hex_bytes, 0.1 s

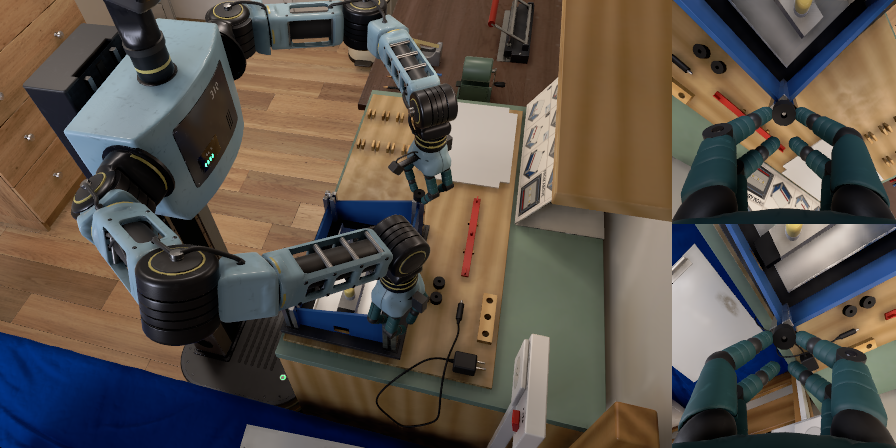R 36 831 422, 0 100 0, 70 0 71, 20, tips 19 -18 131, 19 19 131, -19 12 129, -19 -12 129. L 116 831 714, 0 100 1, -51 -1 86, 21, tips 18 18 131, 19 -19 131, -19 -12 130, -19 13 129. Base. Camera 1793, -7 79 61, 100 9 0

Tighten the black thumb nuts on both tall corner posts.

80C8117FD7FF801724BE28007DE7F98008227F480081B7F98007E57F980880980281A7FF724C1A7FE8208038007E48028007E080C80082080C800800800
